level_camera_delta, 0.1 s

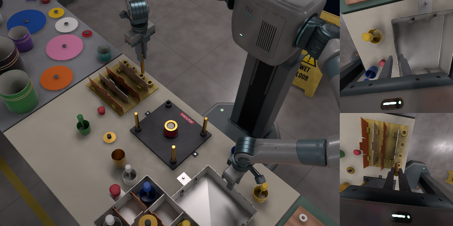R -118 1111 1072, -1 100 1, 71 0 70, 15. L 244 1201 515, 0 100 0, -74 0 -68, 27. Base. Camera 2111, 0 82 57, 100 -1 0

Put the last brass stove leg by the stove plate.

R552519445499500499492 L500500500500500500500 B500500500
